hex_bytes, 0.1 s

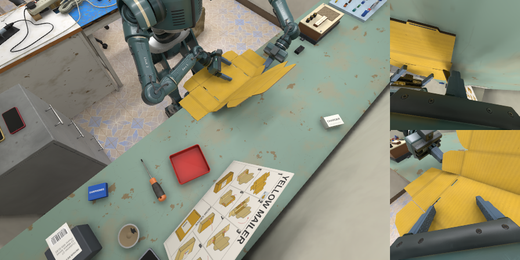R 171 759 673, 84 54 -4, -5 0 -100, 96. L 346 748 671, -55 64 -54, 69 -2 -72, 0. Base. Camera 1576, -1 92 40, 100 2 0

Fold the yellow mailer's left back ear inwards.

8008008008008008002077A77867F07CE87A7FDFEF800800800
